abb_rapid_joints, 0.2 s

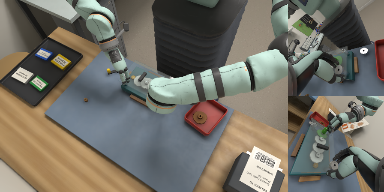R joints 74 55 -91 114 63 -41 47, 427 -80 916, 0 -1 -100, 58 82 -1, 31, tips 14 17 105, 18 62 106, 3 61 105. L joints 72 39 -78 78 145 -92 -68, 430 89 919, 0 1 -100, 76 64 1, 32, tips 13 -17 105, 18 -62 105, 4 -61 106. Torso joints 312. Base. Camera 734 285 1558, -37 -34 -86, -55 83 -10
T_ROB_R: MoveAbsJ [74.3,55.3,-91.0,113.6,62.9,-41.1,47.2], vmax, fine, tool0;
T_ROB_R: g_MoveTo 31.4;
T_ROB_R: Set_thumb [14.0,17.3,104.9];
T_ROB_R: Set_index [18.5,62.1,105.8];
T_ROB_R: Set_middle [3.2,60.6,105.2];
T_ROB_L: MoveAbsJ [72.1,39.4,-77.6,77.9,145.0,-91.7,-68.3], vmax, fine, tool0;
T_ROB_L: g_MoveTo 31.7;
T_ROB_L: Set_thumb [12.5,-17.1,104.9];
T_ROB_L: Set_index [18.3,-61.8,105.5];
T_ROB_L: Set_middle [3.6,-61.2,105.9];
Set_torso [312.1];
Set_base [0.0,0.0,0.0];

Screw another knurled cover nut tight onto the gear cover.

T_ROB_R: MoveAbsJ [82.4,54.9,-100.4,107.7,88.5,-26.9,7.1], vmax, fine, tool0;
T_ROB_R: g_MoveTo 31.5;
T_ROB_R: Set_thumb [13.0,17.0,104.9];
T_ROB_R: Set_index [18.5,61.1,105.8];
T_ROB_R: Set_middle [3.2,60.8,105.2];
T_ROB_L: MoveAbsJ [69.5,44.5,-76.3,84.6,138.7,-78.3,-59.3], vmax, fine, tool0;
T_ROB_L: Set_thumb [12.8,-17.2,104.9];
T_ROB_L: Set_middle [3.6,-61.5,105.9];
Set_base [-0.1,0.0,0.0];
